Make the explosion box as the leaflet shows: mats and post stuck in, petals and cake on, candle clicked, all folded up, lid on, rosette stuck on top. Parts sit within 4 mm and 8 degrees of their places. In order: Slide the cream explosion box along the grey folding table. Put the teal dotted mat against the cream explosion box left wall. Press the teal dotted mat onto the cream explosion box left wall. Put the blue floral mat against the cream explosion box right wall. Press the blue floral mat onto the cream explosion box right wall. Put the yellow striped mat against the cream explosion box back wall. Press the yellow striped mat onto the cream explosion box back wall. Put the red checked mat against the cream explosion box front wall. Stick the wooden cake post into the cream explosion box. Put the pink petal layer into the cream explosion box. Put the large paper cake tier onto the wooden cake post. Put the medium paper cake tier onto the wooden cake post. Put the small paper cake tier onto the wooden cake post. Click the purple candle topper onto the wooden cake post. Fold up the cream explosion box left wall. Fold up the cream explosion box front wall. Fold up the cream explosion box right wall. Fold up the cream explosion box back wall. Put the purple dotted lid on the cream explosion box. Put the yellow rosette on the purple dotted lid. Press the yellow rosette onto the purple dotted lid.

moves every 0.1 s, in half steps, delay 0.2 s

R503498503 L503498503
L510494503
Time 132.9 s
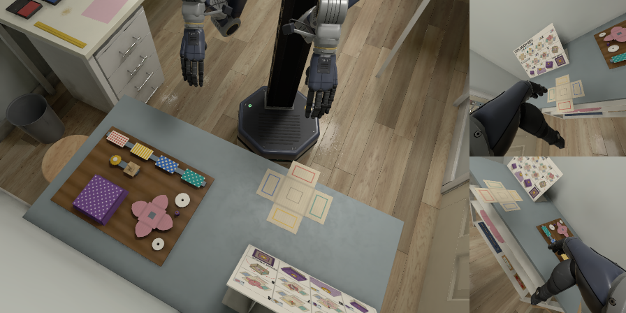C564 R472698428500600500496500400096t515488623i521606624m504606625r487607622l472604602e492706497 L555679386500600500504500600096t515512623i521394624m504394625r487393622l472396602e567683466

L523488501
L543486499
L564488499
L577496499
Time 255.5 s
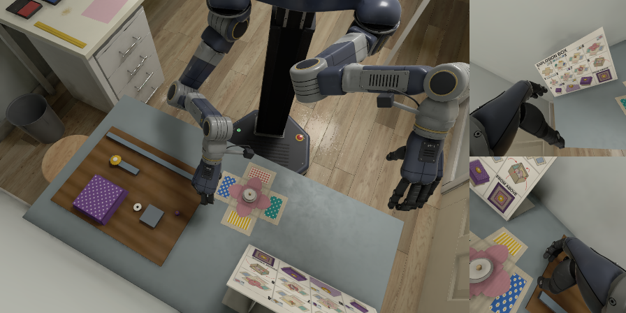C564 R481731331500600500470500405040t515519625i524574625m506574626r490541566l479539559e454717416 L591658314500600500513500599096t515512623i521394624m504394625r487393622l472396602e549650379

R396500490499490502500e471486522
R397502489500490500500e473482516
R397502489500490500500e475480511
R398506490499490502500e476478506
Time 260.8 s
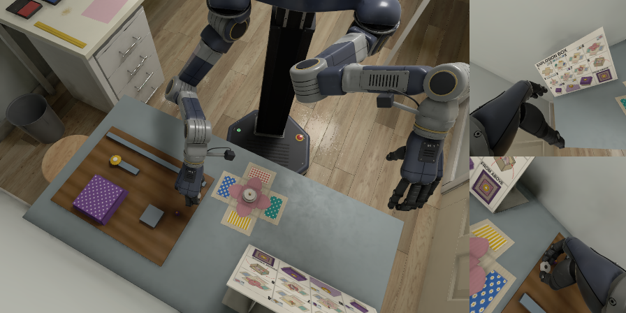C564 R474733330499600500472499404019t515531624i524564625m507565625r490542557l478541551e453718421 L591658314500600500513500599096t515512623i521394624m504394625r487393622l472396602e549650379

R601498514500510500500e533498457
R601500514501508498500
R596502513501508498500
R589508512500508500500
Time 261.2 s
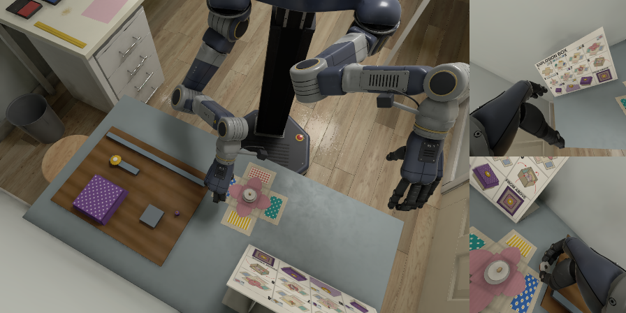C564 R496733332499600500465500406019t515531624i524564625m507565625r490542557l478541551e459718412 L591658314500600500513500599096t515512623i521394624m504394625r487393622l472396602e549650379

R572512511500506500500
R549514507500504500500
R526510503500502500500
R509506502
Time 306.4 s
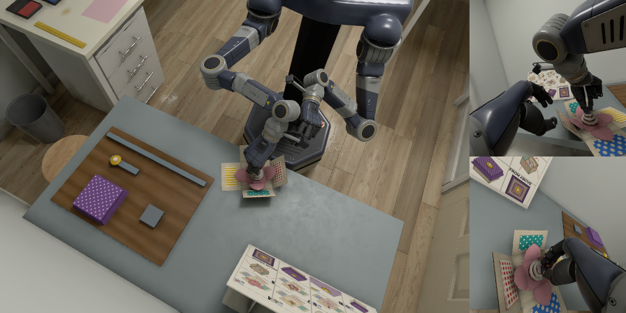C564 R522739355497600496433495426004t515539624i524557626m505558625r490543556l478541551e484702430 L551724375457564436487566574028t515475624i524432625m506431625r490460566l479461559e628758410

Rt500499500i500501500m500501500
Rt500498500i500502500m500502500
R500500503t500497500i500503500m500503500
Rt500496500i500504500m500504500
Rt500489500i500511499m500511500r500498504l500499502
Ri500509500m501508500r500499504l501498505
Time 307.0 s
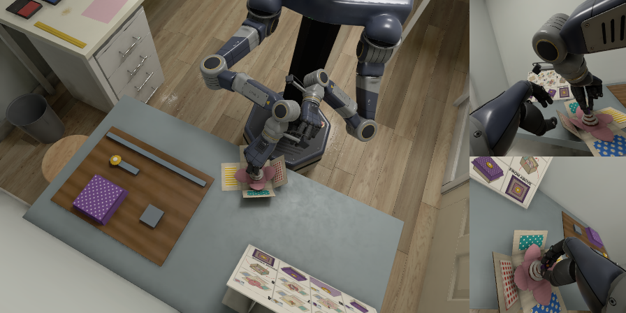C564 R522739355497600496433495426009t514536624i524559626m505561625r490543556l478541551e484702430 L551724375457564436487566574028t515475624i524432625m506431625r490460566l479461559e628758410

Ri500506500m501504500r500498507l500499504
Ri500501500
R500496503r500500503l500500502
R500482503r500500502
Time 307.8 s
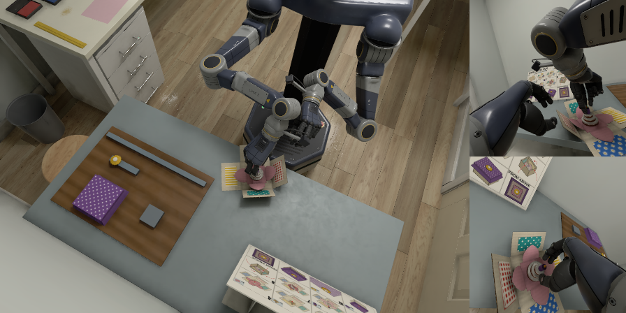C564 R522735356497600496433495426029t514525624i524569625m506569625r490541564l478540557e484701430 L551724375457564436487566574028t515475624i524432625m506431625r490460566l479461559e628758410

R489466522488472508500l500500501
R489480522488468508500l500499501
R489486522486466507500
R489490522485466506500
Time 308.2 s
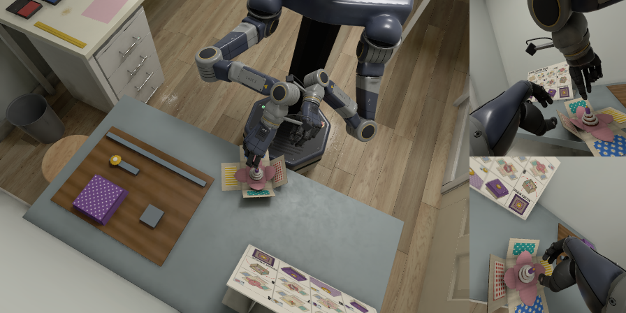C564 R521724358493599490445488418029t515525624i524569625m506569625r490541566l479540559e479696434 L551724375457564436487566574028t515475624i524432625m506431625r490460566l479461559e628758410

R488494524486468504500e452518551
R489494522486468504500e458514553
R491496524486468504500
R489498522485468503500
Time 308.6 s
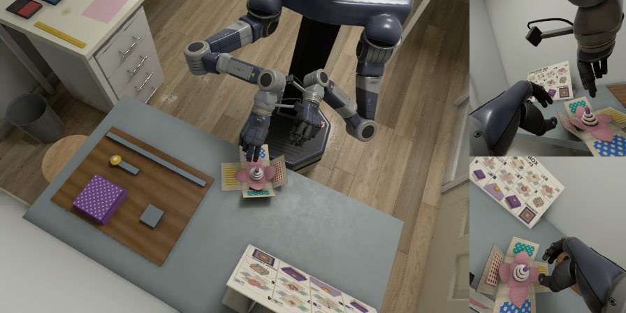C564 R518722362493597477468476408029t515525624i524569625m506569625r490540566l478539560e469699444 L551724375457564436488566574028t515475624i524432625m506431625r490460566l479461559e628758410

R488498524485468503500
R488498524484466500500
R489500522486466498500
R488502521486468498500e479538569 L497492497503502497500
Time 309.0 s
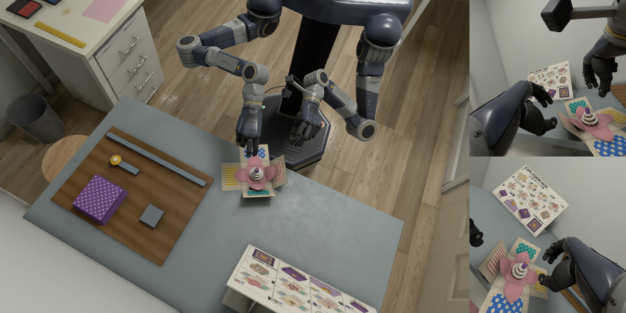C564 R515721366497594465492465407029t515525624i524569625m506569625r490540566l478539560e460705457 L551724375457564436488566574028t515475624i524432625m506431625r490460566l479461559e628758410

R488502521486468498500e483532567 L489486491507506495500
R486504522484468497500e489530566 L480486486513512490500
R486506522485466496500 L473488480519516487500
R488504521485466496500 L468488476521518484500
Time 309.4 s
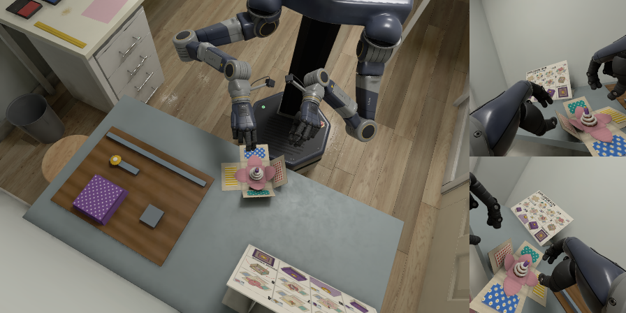C564 R513721371508589456515455412029t515525624i524569625m506569625r490540566l478539560e455713472 L550722374457566439490564576028t515475624i524432625m506431625r490460566l479461559e627756408

R486504520485468496500 L467490474520518483500
R486508520485468493500 L465494473518520481500
R486508520486468491500 L464498475520520480500
R486508520486466491500 L464498475520520480500
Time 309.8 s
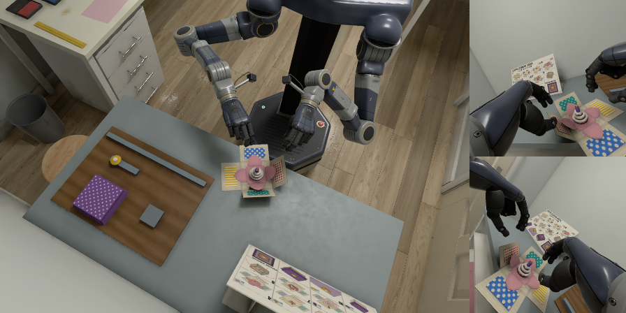C564 R510722375522583449534445424029t515525624i524569625m506569625r490540566l478539560e455720485 L543721370459580455508552585028t515475624i524432625m506431625r490460566l479461559e621748400

R489510519488466493500e528560498 L464500475517520480500
R489512519488466493500e526548491 L464502475515520479500
R489514519488466490500e524540484 L465504473514518478500
R487518518488466490500 L464506475512518476500
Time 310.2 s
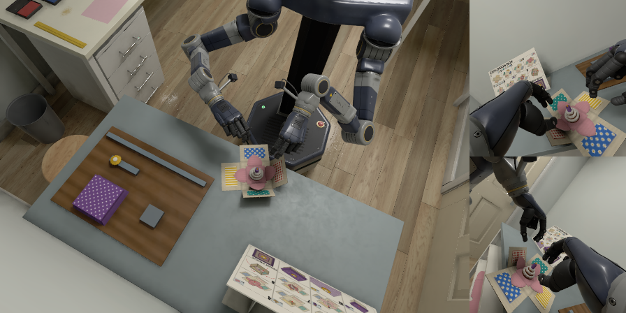C564 R507724379540576449546435440029t515525624i524569625m506569625r490540566l478539560e460735488 L534721365468591473529536589028t515475624i524432625m506431625r490460566l479461559e615739394

R487524518491468489500 L464508475512518476500
R493532515492472491500 L467510477511518478500
R494538510494478492500 L470512480507518480500
R498538506 L478514486506512484500e480472496
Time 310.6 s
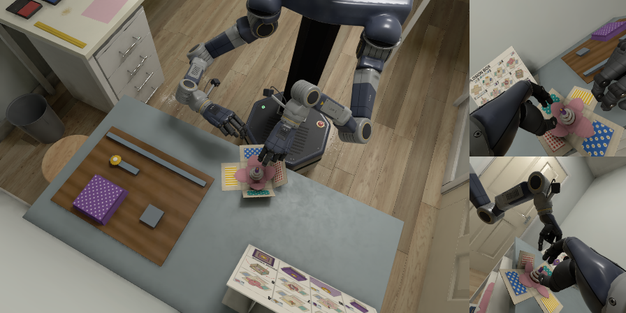C564 R505728383558568455553426458029t515525624i524569625m506569625r490540566l478539560e465743485 L526723359483598487546520586028t515475624i524432625m506431625r490460566l479461559e608729390

R500532503500496500500 L486514491503508490500e490482497
R503518503 L495508496
hold
R503500500
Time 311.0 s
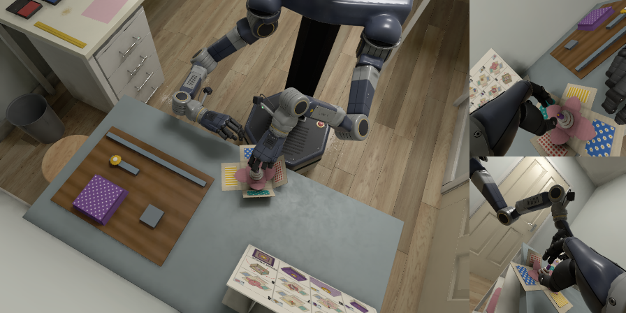C564 R504736385565564459554423466029t515525624i524569625m506569625r490540566l478539560e469747483 L521727356494600493557509582028t515475624i524432625m506431625r490460566l479461559e603723389

hold
R502498501
hold
hold
R503498503 L503498503
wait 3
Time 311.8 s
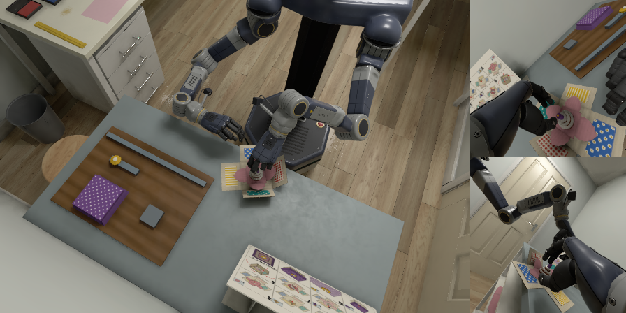C564 R504737385565564460555423466029t515525624i524569625m506569625r490540566l478539560e469747483 L521727356494600493557509582028t515475624i524432625m506431625r490460566l479461559e603723389

L504514501
L506532500501500498500
L506540500
L506538500
L504534501
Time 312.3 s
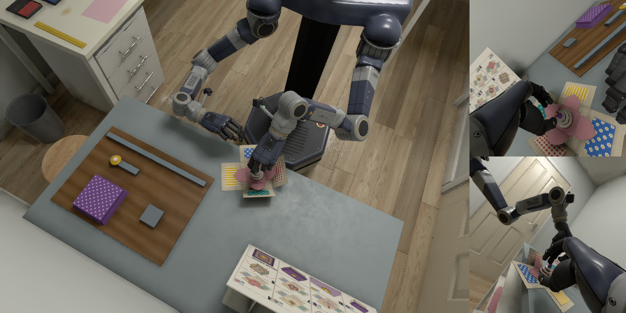C564 R504737385565564460555423466029t515525624i524569625m506569625r490540566l478539560e469747483 L521730356495600493557509582028t515475624i524432625m506431625r490460566l479461559e604725389

L504526501
L502514501
L502504501
hold
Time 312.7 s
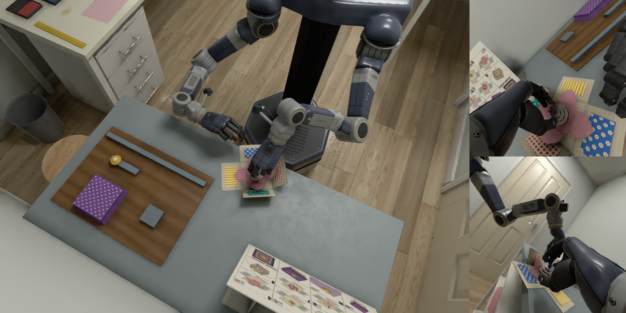C564 R504737385565564460555423466029t515525624i524569625m506569625r490540566l478539560e469747483 L522738355495600493557508582028t515475624i524432625m506431625r490460566l479461559e606730391

hold
Lt500495500i500503500m500504500
hold
Li500504500m500504500
Lt500496500i500504500m500504500
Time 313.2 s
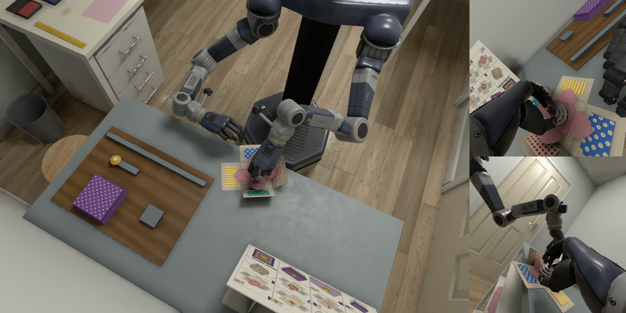C564 R504737385565564460555423466029t515525624i524569625m506569625r490540566l478539560e469747483 L522739355495600493557508582024t515473624i524434625m506433625r490460566l479461559e606730391

Lt500496500m500504500
Li500504500m500504500
Lt500496500i500504500m500504500
Lt500496500i500504500m500504500
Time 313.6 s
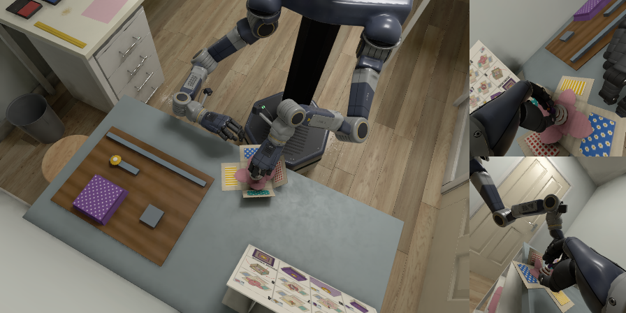C564 R504737385565564460555423466029t515525624i524569625m506569625r490540566l478539560e469747483 L522739355495600493557508582014t515468624i524438625m506438625r490460566l479461559e606730391

Lt500496500i500504500m500504500
Lt500501500i500499500m500504500
Lm501502500
Lt500492498i499504499m500502499
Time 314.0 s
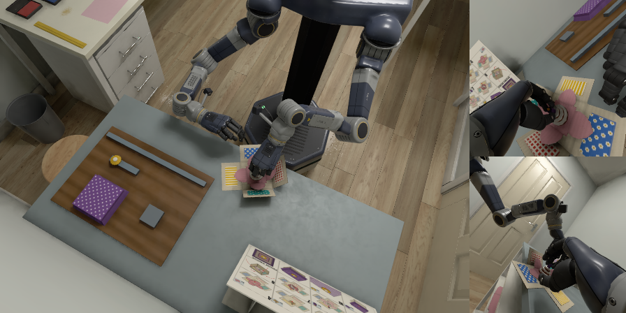C564 R504737385565564460555423466029t515525624i524569625m506569625r490540566l478539560e469747483 L522739355495600493557508582008t515465625i524442625m506442625r490460566l479461559e606730391

Lt501484495i499507498m500504497r500500497l500500497
Lt501489497i499505499m500502498
L502492501t501490497i499505499m500504498r500500497l501500497
L502478501t501488496i498507498m500506498r500500497l501499497
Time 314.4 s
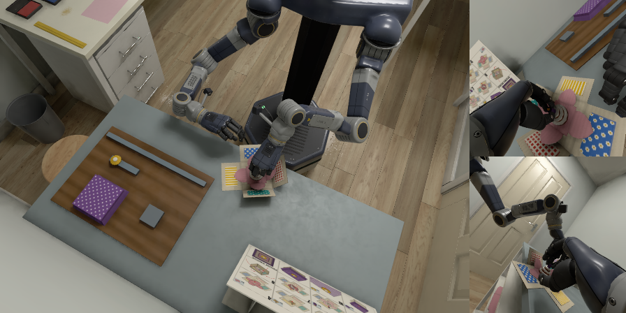C564 R504737385565564460555423466029t515525624i524569625m506569625r490540566l478539560e469747483 L522739355495600493557508582006t515463624i524442625m506443625r490460564l479461558e606730391

L503470503t501487495m499506497
L504468501t501486495i498508497m499507497r500500497l500500498
L503476500r500499497l500500498
L502488501t502486495i499509497l500500498
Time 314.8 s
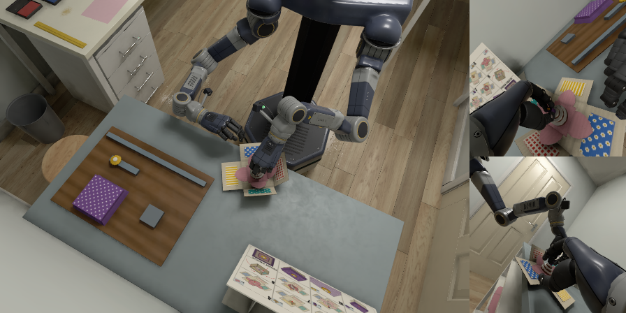C564 R504737385565564460555423466029t515525624i524569625m506569625r490540566l478539560e469747483 L522734356495600493557508582005t515463624i524442626m506443625r490460561l479460554e605728390

Lt502485495r500499498l500499498
hold
Lt502484495r500499499l500499499
Li497510496l500499499
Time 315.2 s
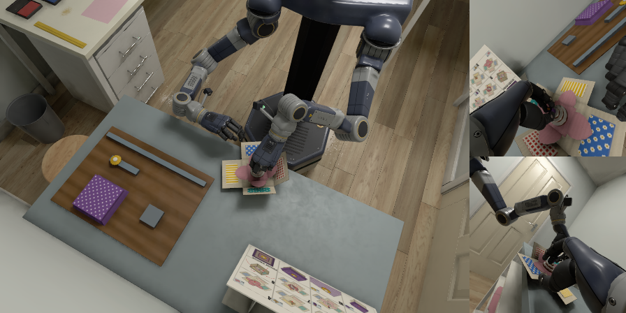C564 R504737385565564460555423466029t515525624i524569625m506569625r490540566l478539560e469747483 L522732355495600493557508582004t515462624i524442626m506445624r490459558l479460552e604727390

Lt502484494r499499499
Lr499499499
Li498511496
hold
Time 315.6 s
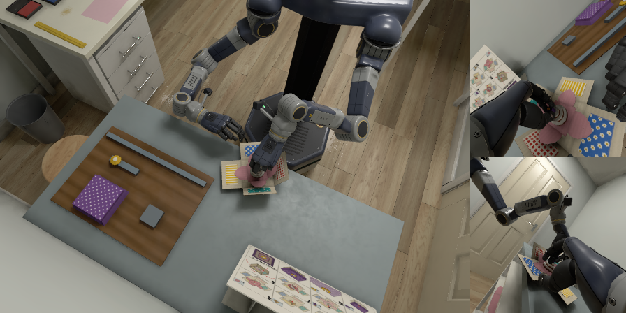C564 R504737385565564460555423466029t515525624i524569625m506569625r490540566l478539560e469747483 L522732355495600493557508582004t515462624i524441626m506445624r490458557l478459551e604727390

Lt502483493m500506497r500499499
Li498512495
hold
Li497512495m500507497
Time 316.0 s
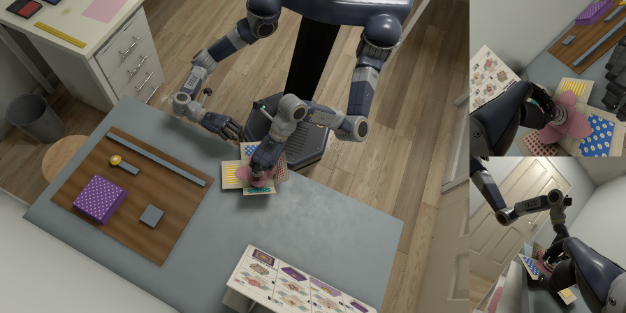C564 R504737385565564460555423466029t515525624i524569625m506569625r490540566l478539560e469747483 L522732355495600493557508582004t515462624i524441626m506445624r490458556l478459551e604727390

hold
hold
hold
R503512500 L504502498502500501500
